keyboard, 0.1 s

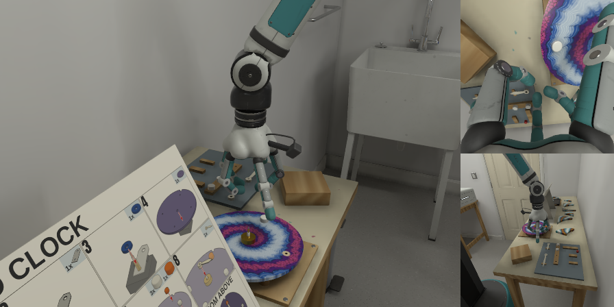R 41 455 770, 1 100 0, -100 1 2, 23, tips 0 -20 132, 113 -37 129, 11 15 133, -12 16 132, -113 -36 129. Base. Camera 524, 0 43 90, 100 -1 0

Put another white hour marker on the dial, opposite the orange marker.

> a8 f4 w17 q7 x1
